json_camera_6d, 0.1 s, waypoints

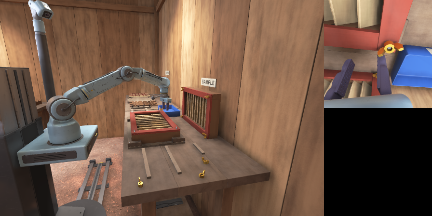R 16 -1 1242, 0 97 23, -53 -20 83, 44. Base. Camera 391, 0 -97 -23
{"arm": {"position": [0.016, -0.001, 1.242], "rotation": [-0.848, 0.121, -0.516, -0.530, -0.196, 0.825], "gripper": 0.044}, "base": [0.000, 0.000, 0.000]}

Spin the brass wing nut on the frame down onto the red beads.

{"arm": {"position": [-0.005, 0.001, 1.228], "rotation": [-0.846, 0.122, -0.519, -0.533, -0.196, 0.823], "gripper": 0.044}, "base": [0.000, 0.001, 0.000]}
